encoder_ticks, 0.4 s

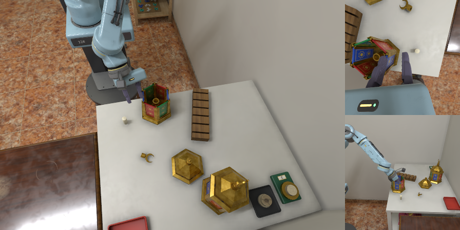R joints -48 49 -52 107 -73 -38 -71, 648 148 146, 55 15 -83, 27 -96 1, 35. Torso joints 515. Camera 1030 180 707, -45 15 -88, 24 97 5
1496,2609,1459,3264,1215,1613,1240,35,515

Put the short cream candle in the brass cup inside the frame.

1527,2645,1454,3350,1633,1533,918,35,515
